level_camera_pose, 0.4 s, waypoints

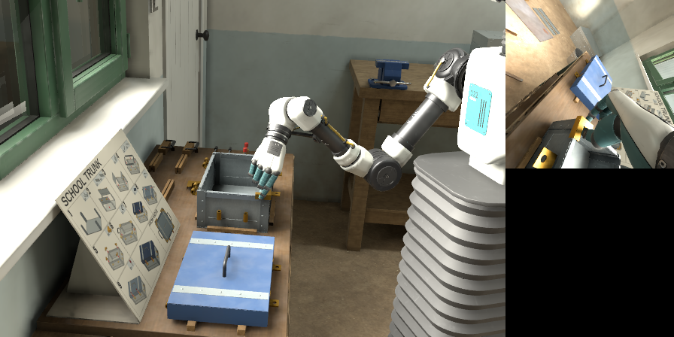R 52 628 1358, -31 95 1, -8 -2 -100, 3, tips 15 33 124, 16 59 125, 7 45 65, -10 43 58, -21 41 52. Base. Camera 765, 2 38 92, 100 -4 0
R513657590469595501492498400003t500500500i500500500m500500500r500500500l500500500 B500500500

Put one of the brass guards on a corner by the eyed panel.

R513658589469595501492498400000t501506498i501494498m500500499
